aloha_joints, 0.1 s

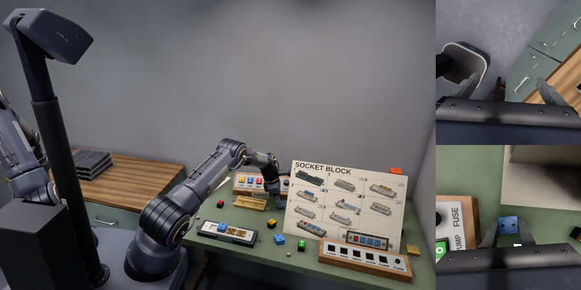R joints 18 72 -18 41 -23 54 77, 621 -507 26, 2 -32 -95, -100 -4 0, 35. L joints 32 15 -9 107 -17 47 -97, 331 471 180, 0 0 -100, 92 40 0, 110. Torso joints 576. Base. Camera -561 -511 877, 88 21 -43, 22 -97 -3
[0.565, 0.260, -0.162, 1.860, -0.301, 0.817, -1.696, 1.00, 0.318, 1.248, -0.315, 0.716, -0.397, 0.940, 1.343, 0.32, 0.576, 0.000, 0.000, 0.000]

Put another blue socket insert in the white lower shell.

[0.565, 0.260, -0.162, 1.860, -0.301, 0.817, -1.696, 1.00, 0.316, 1.243, -0.314, 0.713, -0.396, 0.949, 1.341, 0.23, 0.576, 0.000, 0.000, 0.000]
